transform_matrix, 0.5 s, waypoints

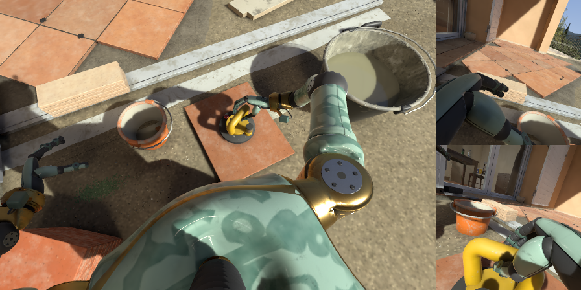R 382 -251 125, -2 65 -76, 84 42 34, 20, tips 13 25 104, 17 59 105, 3 57 104. L 397 229 292, 36 -79 -49, -91 -40 -2, 81, tips 13 10 103, 18 -89 104, 3 -89 105. Camera 104 -25 738, 32 -16 -93, -44 -90 0
right matrix: -0.543 0.840 -0.017 0.382 0.634 0.423 0.647 -0.251 0.550 0.341 -0.762 0.125; gripper: 0.020; thumb: 0.013 0.025 0.104; index: 0.017 0.059 0.105; middle: 0.003 0.057 0.104
left matrix: 0.185 -0.915 0.360 0.397 -0.456 -0.404 -0.793 0.229 0.870 -0.018 -0.492 0.292; gripper: 0.081; thumb: 0.013 0.010 0.103; index: 0.018 -0.089 0.104; middle: 0.003 -0.089 0.105

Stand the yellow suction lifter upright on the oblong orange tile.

right matrix: -0.542 0.840 -0.016 0.382 0.637 0.423 0.645 -0.255 0.549 0.339 -0.764 0.112; gripper: 0.006; thumb: 0.017 0.049 0.095; index: 0.017 0.042 0.100; middle: 0.003 0.051 0.102
left matrix: 0.183 -0.915 0.361 0.396 -0.455 -0.404 -0.793 0.229 0.871 -0.019 -0.490 0.293
